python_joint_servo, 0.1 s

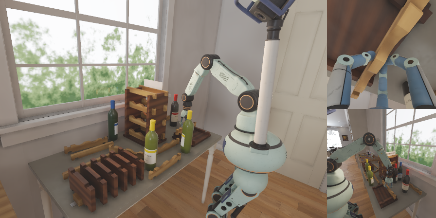R joints 28 50 98 6 30 -19, 428 -243 71, -5 2 -100, 97 -24 -5, 13, tips 0 -22 146, 6 8 141, -7 8 142. Torso joints 303. Base. Camera 13 1126 663, 40 -87 -30, -90 -44 7
arm.servo_j([0.494, 0.873, 1.711, 0.098, 0.521, -0.333])
arm.gripper.move(0.013)
arm.move_thumb(0.000, -0.022, 0.146)
arm.move_index(0.006, 0.008, 0.141)
arm.move_middle(-0.007, 0.008, 0.142)
torso.move(0.303)
base.move(0.000, 0.000, 0.000)

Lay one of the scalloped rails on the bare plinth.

arm.servo_j([0.493, 0.885, 1.707, 0.099, 0.513, -0.334])
arm.gripper.move(0.000)
arm.move_thumb(0.000, -0.003, 0.137)
arm.move_index(0.001, -0.005, 0.135)
arm.move_middle(-0.001, -0.005, 0.135)
